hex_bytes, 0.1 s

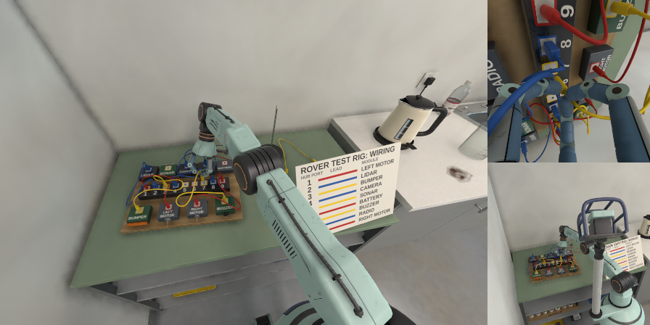R -174 598 487, -19 85 -49, -33 -53 -78, 8, tips 0 -19 140, 8 1 132, -9 2 132. Base. Camera 1554, 0 73 68, 100 0 0

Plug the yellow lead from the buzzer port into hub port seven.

8037F68118178217F1FFF800800800800800800800800800800800800
